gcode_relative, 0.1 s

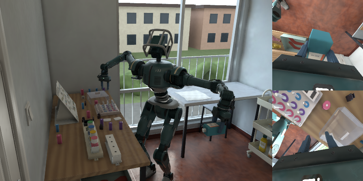R 172 -517 174, 0 0 -100, 35 -94 0, 50. L 380 659 222, 15 -11 -98, 57 82 0, 54. Base. Camera 1598 1039 853, -73 -60 -32, -63 77 1

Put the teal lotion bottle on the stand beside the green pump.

T2 G91 G1 X0.0 Y0.0 Z0.0 A0.0 B0.0 C0.0 S38.2
M100 (base) 0.3 -1.3 0.5
